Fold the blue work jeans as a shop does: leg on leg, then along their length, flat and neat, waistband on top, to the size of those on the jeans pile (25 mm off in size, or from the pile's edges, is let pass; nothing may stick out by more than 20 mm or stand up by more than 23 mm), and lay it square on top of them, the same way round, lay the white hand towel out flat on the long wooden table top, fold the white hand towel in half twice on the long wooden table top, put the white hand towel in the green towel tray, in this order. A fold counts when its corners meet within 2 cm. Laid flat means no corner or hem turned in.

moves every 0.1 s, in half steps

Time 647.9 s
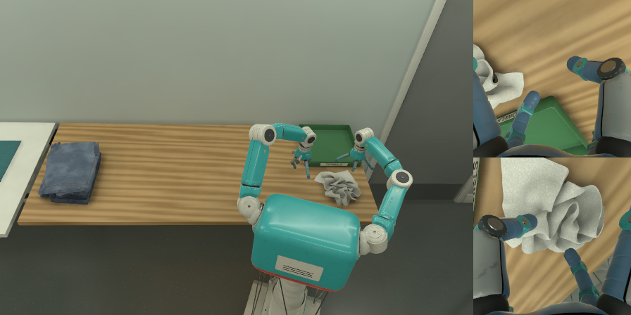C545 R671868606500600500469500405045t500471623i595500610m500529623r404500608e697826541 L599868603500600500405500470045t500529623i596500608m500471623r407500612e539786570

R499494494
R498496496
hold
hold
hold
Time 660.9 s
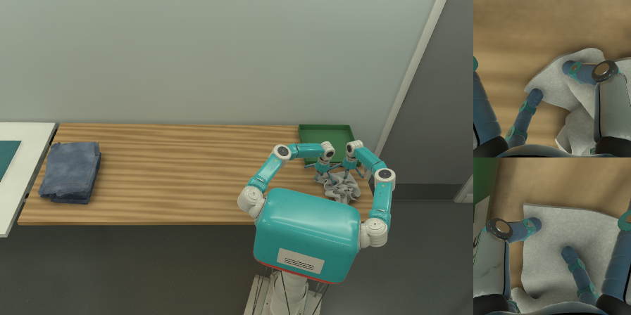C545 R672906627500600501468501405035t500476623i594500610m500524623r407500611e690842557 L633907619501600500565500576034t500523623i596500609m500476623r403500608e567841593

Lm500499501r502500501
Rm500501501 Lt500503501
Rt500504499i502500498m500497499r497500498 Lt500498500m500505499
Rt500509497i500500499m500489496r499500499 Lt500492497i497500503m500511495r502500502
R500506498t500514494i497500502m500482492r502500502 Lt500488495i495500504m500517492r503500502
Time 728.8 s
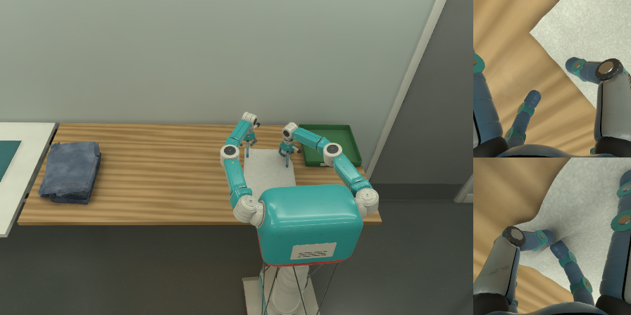C545 R587902657501600508400501497000t500493620i582500620m500507619r425500622e635842599 L530888662500599513600500503042t500528623i595500610m500472623r404500608e505839587

R499464494508500501500i499500500
R499468492510500501500
R499470492512500501500
R499472492510500501500i497500501
R499478492508500501500i496500502
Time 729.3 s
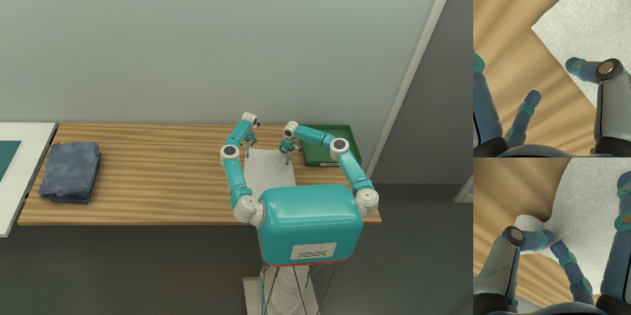C545 R587895656500599517400500497000t500493620i579500620m500507619r425500622e643835601 L530888662500599513600500503042t500528623i595500610m500472623r404500608e505839587

R501484492508500499500i496500502
R499488494506500499500i497500501
R500490496
hold
hold
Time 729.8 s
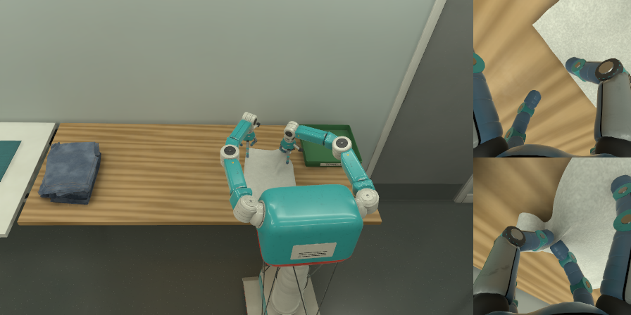C545 R587893655500598521400501497000t500493620i575500622m500507619r425500622e645833602 L530888662500599513600500503042t500528623i595500610m500472623r404500608e505839587

hold
R500496498502500500500
hold
hold
hold
R500496498502500500500
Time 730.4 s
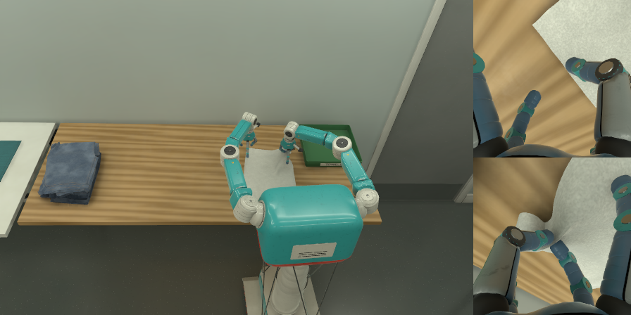C545 R587893655500598521400501497000t500493620i575500622m500507619r425500622e645832602 L530888662500599513600500503042t500528623i595500610m500472623r404500608e505839587

R500492496506498499500
R500486496512496499500
R499482494516494498500
R499480492520494500500
R499480492524492499500
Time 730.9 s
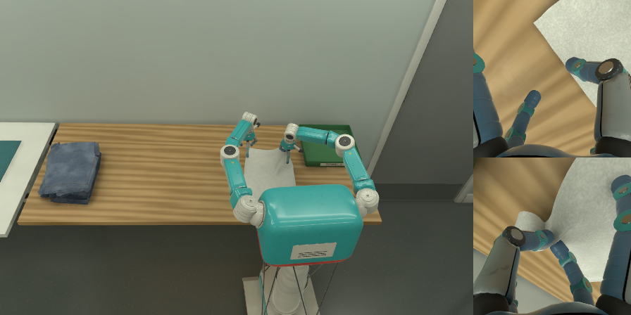C545 R586890655500595533400502493000t500493620i575500622m500507619r425500622e649828602 L530888662500599513600500503042t500528623i595500610m500472623r404500608e505839587

R499478492524492499500
R499478492522492498500
R497480492520494498500
R497484494516494498500
R500488496510496499500
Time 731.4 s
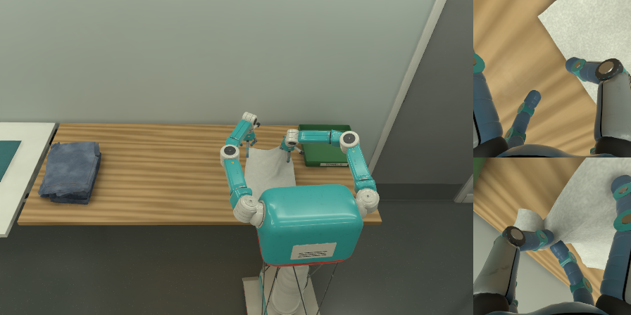C545 R586885654499586550401506488000t500493620i575500622m500507619r425500622e652822601 L530888662500599513600500503042t500528623i595500610m500472623r404500608e505839587

R500492498508498499500
R500494498
hold
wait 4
R502498498
hold
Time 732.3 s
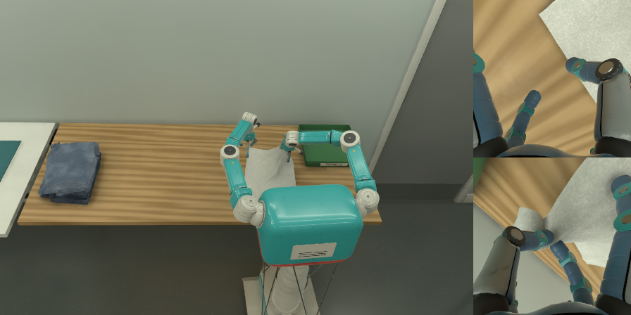C545 R586884653498585553401506487000t500493620i575500622m500507619r425500622e653822601 L530888662500599513600500503042t500528623i595500610m500472623r404500608e505839587

R502498500
hold
hold
hold
R502502500
R504510502
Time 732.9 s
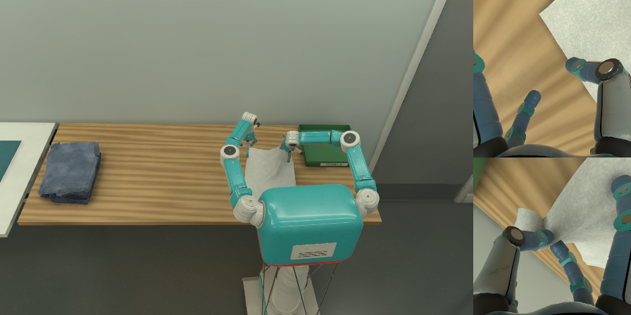C545 R586885654499585553401506487000t500493620i575500622m500507619r425500622e653822601 L530888662500599513600500503042t500528623i595500610m500472623r404500608e505839587

R506518503
R506526503502498500500
R506530503
R504528502500500500500
R500522498494502501500
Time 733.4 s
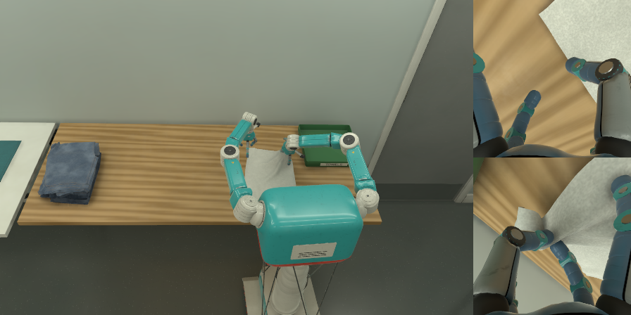C545 R587892655498584554401507487000t500493620i575500622m500507619r425500622e653826602 L530888662500599513600500503042t500528623i595500610m500472623r404500608e505839587

R497518492488502501500
R495514488484502502500
R495510486484502502500
R495510486486502499500
R495510486486502499500
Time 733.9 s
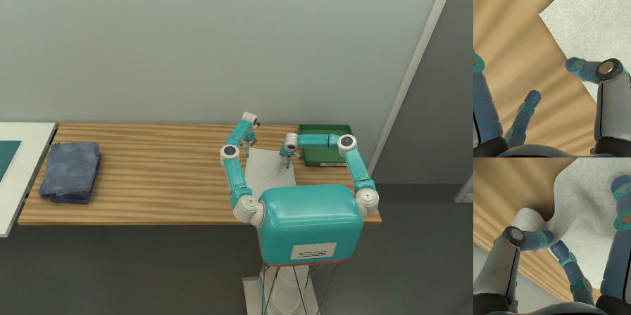C545 R586897652499591541401504488000t500493620i575500622m500507619r425500622e652830602 L530888662500599513600500503042t500528623i595500610m500472623r404500608e505839587

R495510488486502501500
R497508492486502501500
R499508494486504499500
R497510494486504499500
R495510494486502499500
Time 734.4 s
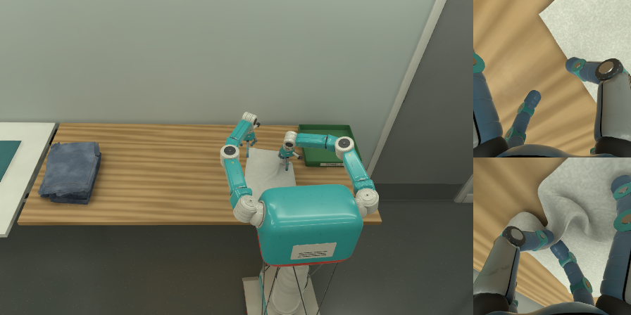C545 R585901650499596528400502490000t500493620i575500622m500507619r425500622e649834602 L530888662500599513600500503042t500528623i595500610m500472623r404500608e505839587

R498508496486502499500
R500508496486504501500
R500508496486504501500
R500506496490502501500
R498504498492502501500
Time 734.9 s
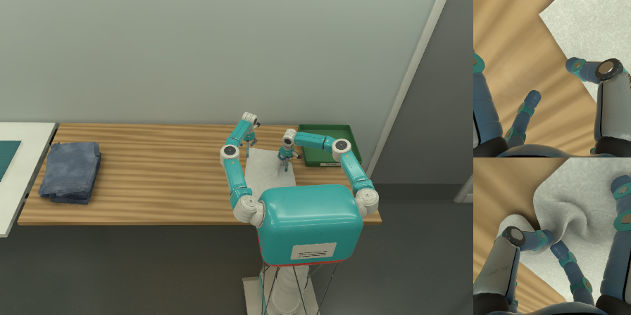C545 R585903650499598517400500492000t500493620i575500622m500507619r425500622e646838602 L530888662500599513600500503042t500528623i595500610m500472623r404500608e505839587

R498502498494502499500
hold
R500498498500500500500
hold
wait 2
R500494500504500500500
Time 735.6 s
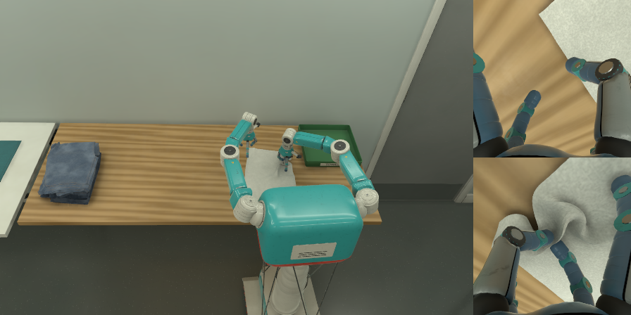C545 R585904650499599514400500493000t500493620i575500622m500507619r425500622e644839602 L530888662500599513600500503042t500528623i595500610m500472623r404500608e505839587

R502490500508500501500
R502486500512498501500
R504484504516498500500
R505484506516498500500
R507484507516498500500
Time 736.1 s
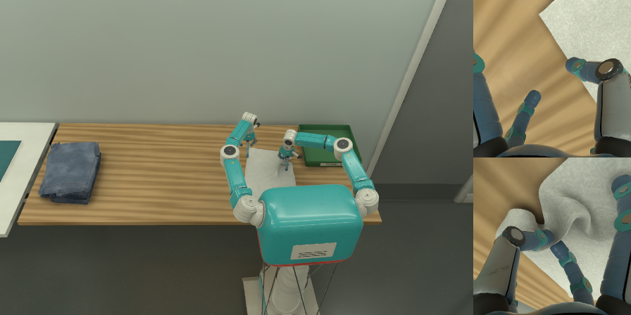C545 R585901651499597525400501492000t500493620i576500621m500507619r425500622e648835602 L530888662500599513600500503042t500528623i595500610m500472623r404500608e505839587

R507486509516498500500
R509490513514498501500
R512492517510498499500
R514492521506500499500
R516494522
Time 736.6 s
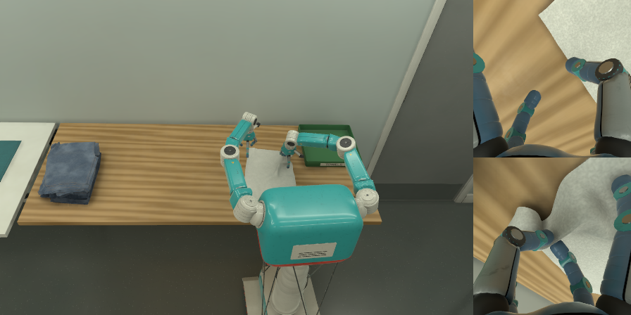C545 R588899655499594535400502491000t500493620i576500621m500507619r425500622e651833603 L530888662500599513600500503042t500528623i595500610m500472623r404500608e505839587

R516496518
R511496511
R505496506
R500496500502500500500
R500498498
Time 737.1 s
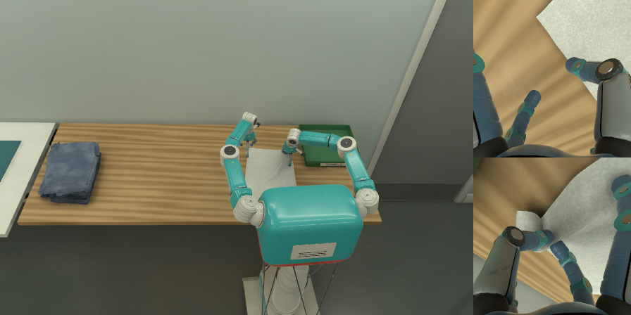C545 R590899659499594535400502491000t500493620i576500621m500507619r425500622e652833603 L530888662500599513600500503042t500528623i595500610m500472623r404500608e505839587

hold
hold
hold
R502496500498500500500m500469470r499500500
R504498500496500500500t500517487i505500498m500476480r494500497
R504500502t500501498i511500494m500495497r486500492
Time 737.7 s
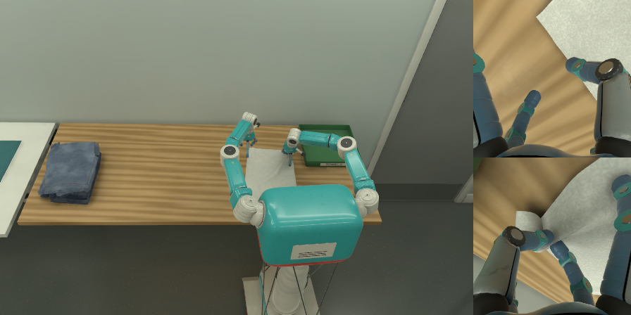C545 R591899659499594535400502491000t500493620i576500621m500507619r423500621e652834603 L530888662500599513600500503042t500528623i595500610m500472623r404500608e505839587

R504500502496500500500t500491503i515500491m500510504r485500491
Rt500484503m500517504
R504498500496500500500t500488503i509500493m500515504r491500493
R504500502496500498500t500489501i507500495m500514502r493500495
R504500502t500497500m500505500
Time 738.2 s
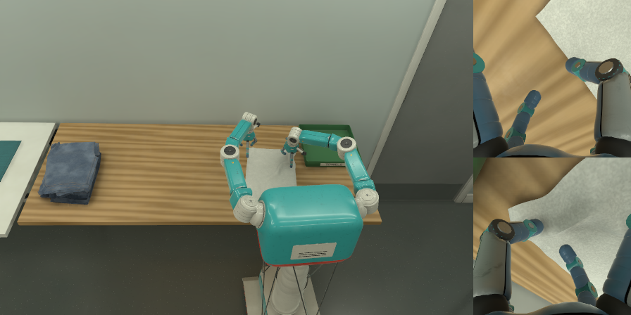C545 R592900659499595531400502491031t500477623i593500611m500522623r406500610e652835603 L530888662500599513600500503042t500528623i595500610m500472623r404500608e505839587

R504500500496498500500t500494500i503500498m500507500
hold
R504498500498500500500
R500496500
hold
